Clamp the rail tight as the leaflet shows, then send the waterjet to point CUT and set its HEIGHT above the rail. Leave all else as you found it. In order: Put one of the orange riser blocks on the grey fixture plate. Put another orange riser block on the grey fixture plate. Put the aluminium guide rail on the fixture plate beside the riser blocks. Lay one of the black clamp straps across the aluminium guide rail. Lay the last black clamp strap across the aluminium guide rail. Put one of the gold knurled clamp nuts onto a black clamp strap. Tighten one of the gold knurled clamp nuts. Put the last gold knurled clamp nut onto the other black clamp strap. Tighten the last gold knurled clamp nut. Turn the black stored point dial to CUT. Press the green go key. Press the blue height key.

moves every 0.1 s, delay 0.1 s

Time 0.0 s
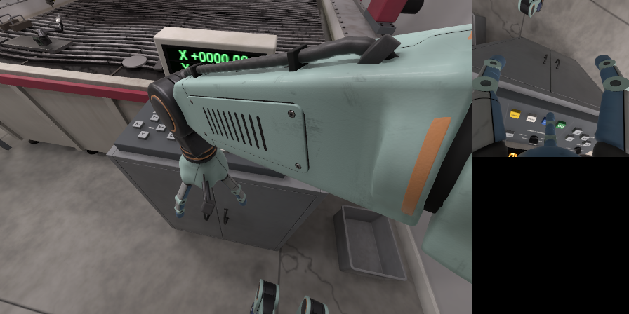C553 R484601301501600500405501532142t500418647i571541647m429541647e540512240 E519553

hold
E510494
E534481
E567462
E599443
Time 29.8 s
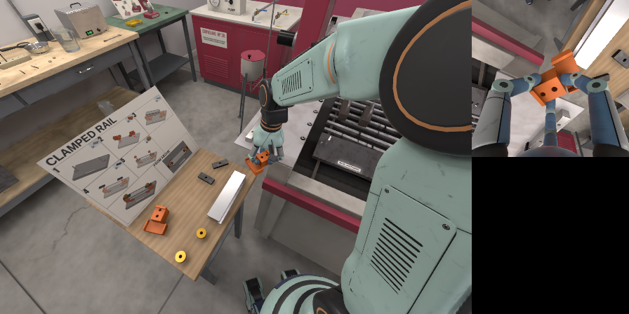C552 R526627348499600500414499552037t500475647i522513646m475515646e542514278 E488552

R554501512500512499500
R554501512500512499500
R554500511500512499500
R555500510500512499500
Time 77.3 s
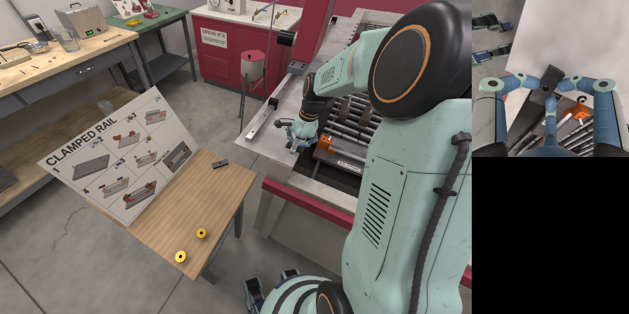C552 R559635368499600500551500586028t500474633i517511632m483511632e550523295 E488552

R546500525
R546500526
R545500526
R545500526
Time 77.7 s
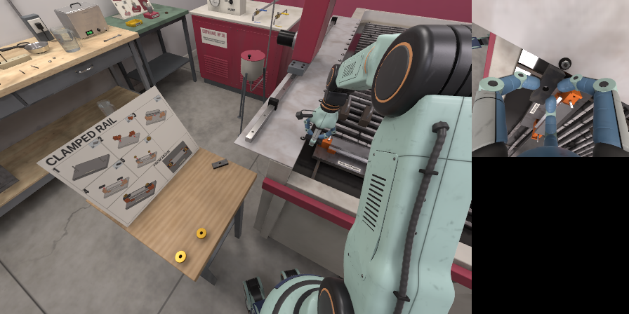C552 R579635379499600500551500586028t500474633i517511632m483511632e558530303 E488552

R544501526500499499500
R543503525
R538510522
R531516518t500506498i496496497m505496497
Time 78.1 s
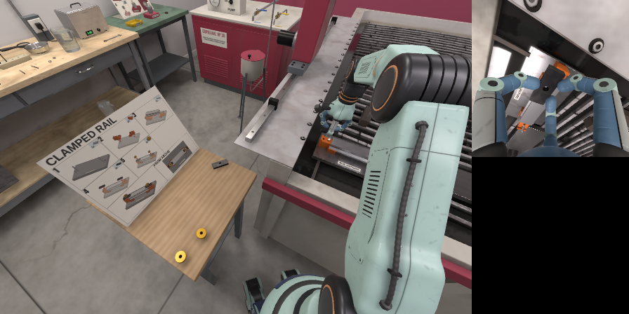C552 R598636389500600499550501587028t500474633i517511632m483511632e568541312 E488552

R518518511
R506516504
R500509500
R499503500
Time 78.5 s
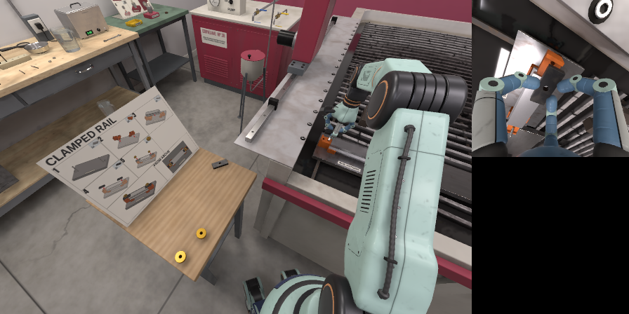C552 R605643393500600499550501587027t500474633i516511631m485511632e574550318 E488552

hold
hold
Rt500506497i499496499m502495498
hold
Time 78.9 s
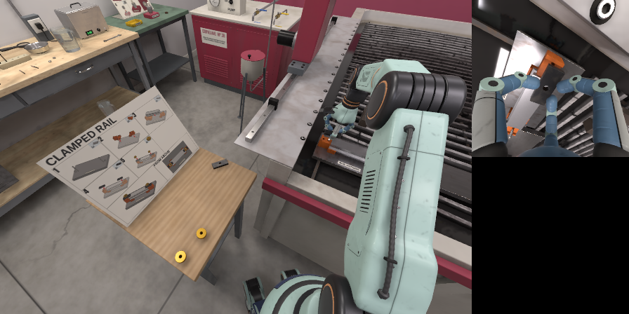C552 R605644393500600500550500587026t500474633i515511631m485511632e573551318 E488552

hold
R500501499503501503500
R500502499506502505500
R500503499505501504500m501494497
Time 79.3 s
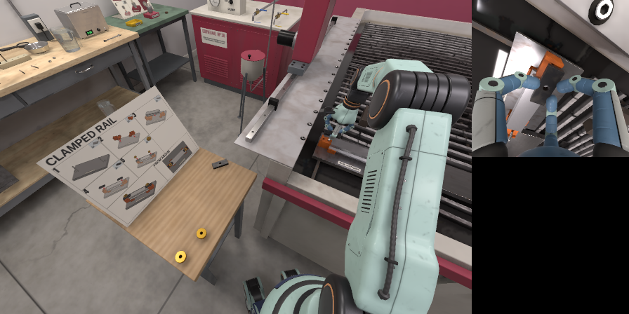C552 R605644393497600503551499586026t500474633i515511631m485511632e574550317 E488552

R500505500502500503500
R500505500
R500504500
hold
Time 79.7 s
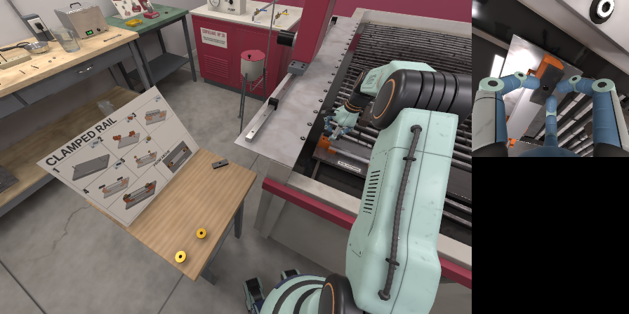C552 R605646393494600506551498586026t500474633i515511631m485511631e575549316 E488552

hold
R500500500
hold
hold
Rt500507496i501496499m500494498
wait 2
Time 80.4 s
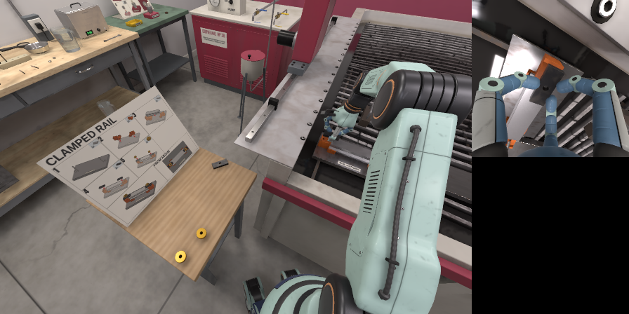C552 R605647393494600506551498586026t500474633i515511631m484511631e575550316 E488552

R500505500500501499500t500506497i498497497m503497497
R499510499
R499511499
R500509500
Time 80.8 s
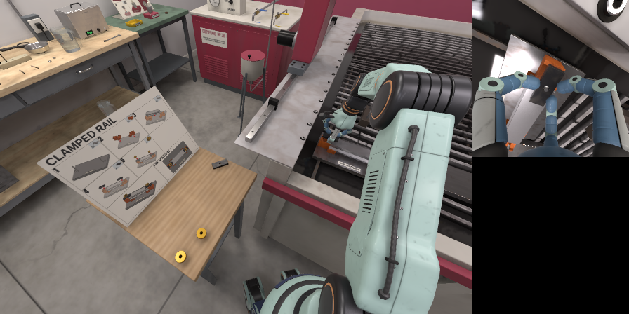C552 R604650393495600506552498585026t500474633i514511630m485511631e575550317 E488552

hold
hold
R500500500
hold
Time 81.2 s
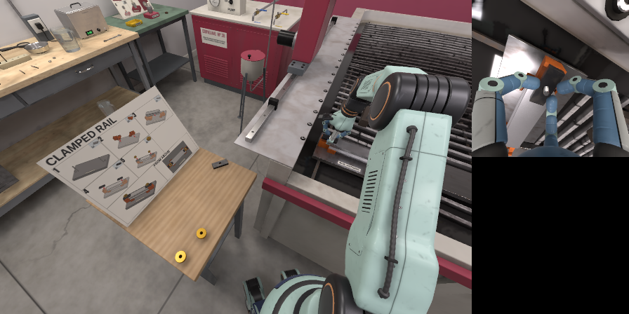C552 R604651393495600506552497585026t500474633i514511630m485511630e575551317 E488552

hold
Rt500504498i499497499m502497499
Rt500501500i500499500m501499500
Rt500499500i501501500m499501500
Rt500497500i503502500m497502500
Rt500495500i505503500m495503500
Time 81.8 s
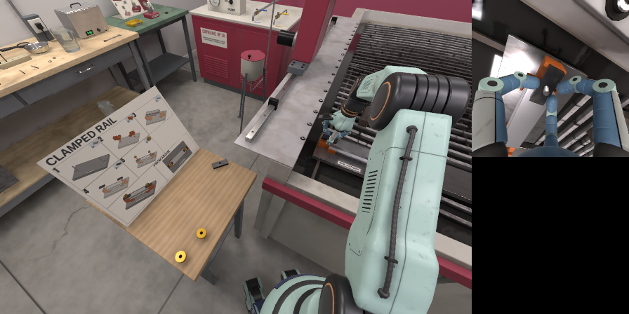C552 R604651393495600506552497585027t500473633i514511630m485511631e575551318 E488552

Rt500493500i510504501m489504501
Rt500497499i509503502
Ri507502502m493502501
Rt500502500i504501502
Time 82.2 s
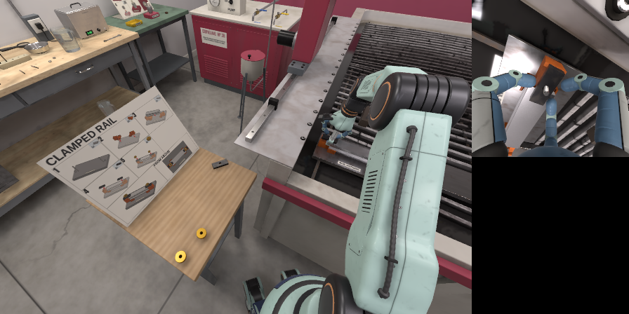C552 R604651393495600506552497585043t500467633i522515631m477515631e575551318 E488552

Rm499500501
hold
Ri501500500
hold
R500499500i501500500m499500500
R500492500
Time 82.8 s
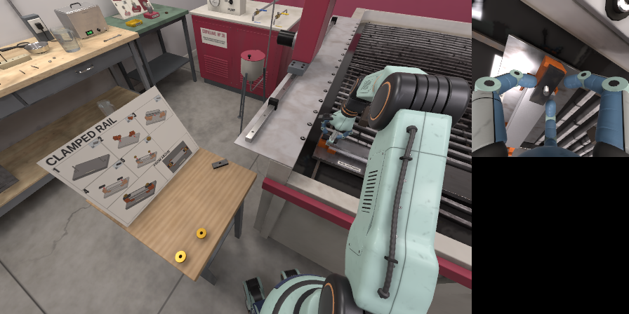C552 R604651393495600506552498585046t500469633i526516633m474516633e575551318 E488552

R499483499500499500500
R495470495500498500500
R488462490500496500500
R476466481500494499500
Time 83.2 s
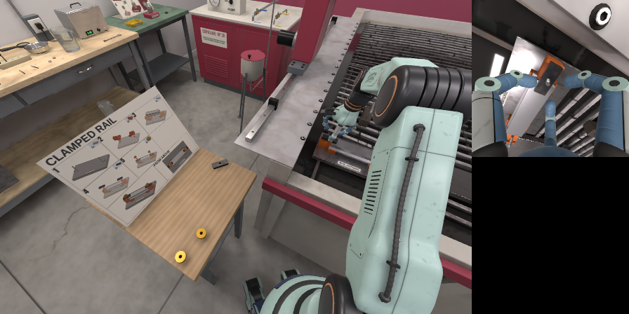C552 R603642392495600506550497586047t500469633i527516633m473516633e574547315 E488552

R465479472500492499500t500499500
R459489468499490499500
R458495466499490499500
R457499466499491499500
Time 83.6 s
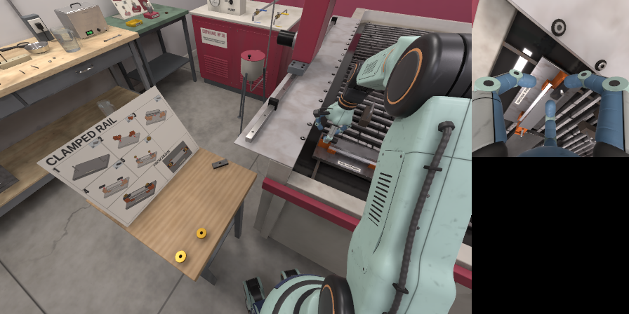C552 R588633380496600506539496592047t500468633i527516633m473516633e565532305 E488552

R457500467499491500500
R457500468499490500500
R456500469499490499500
R454500472499490499500
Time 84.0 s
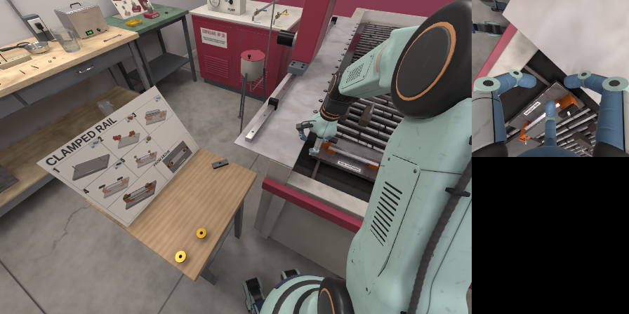C552 R569633366497600505525496597047t500468633i527516633m473516633e556522293 E488552

R452500475499490500500
R451500480499489500500
R449500484498488500500
R447500489498489500500
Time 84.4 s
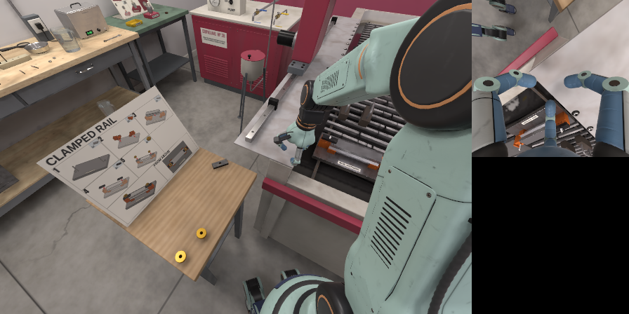C552 R550633357497600504511496599047t500468633i527516633m473516633e548517285 E488552

R447500494499489499500
R446500499500488500500
R447500505499489500500
R448500510499489500500
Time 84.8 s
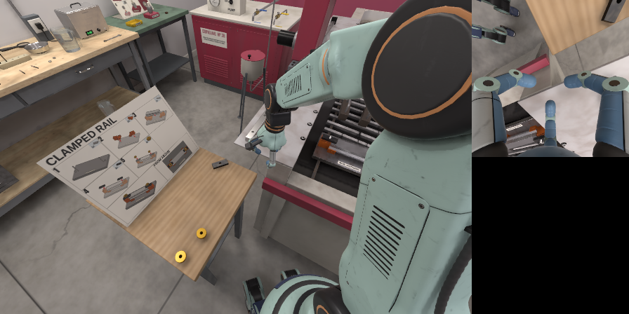C552 R524633354499600503492497600047t500468633i527516633m473516633e541517284 E488552

R448500514499489500500
R448500515499489500500
R449501516500489500500
R451504516500490501500
